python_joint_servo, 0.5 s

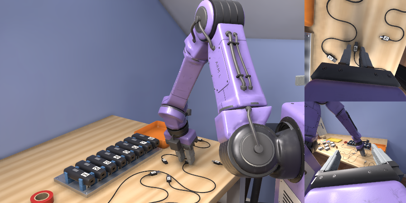R joints 143 64 50 144 54 -14 56, 351 7 1086, 18 98 -7, 98 -17 11, 94. L joints 150 3 -19 118 61 -36 88, 481 319 819, 27 -22 -94, -62 -78 0, 27. Torso joints 628. Camera -477 427 1321, 96 0 -29, -2 -100 -5
right.servo_j([2.503, 1.125, 0.878, 2.505, 0.944, -0.237, 0.976])
right.gripper.move(0.094)
left.servo_j([2.616, 0.053, -0.331, 2.060, 1.064, -0.621, 1.539])
left.gripper.move(0.027)
torso.move(0.628)

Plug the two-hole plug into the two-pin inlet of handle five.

left.servo_j([2.609, 0.057, -0.326, 2.058, 1.066, -0.613, 1.533])
left.gripper.move(0.000)
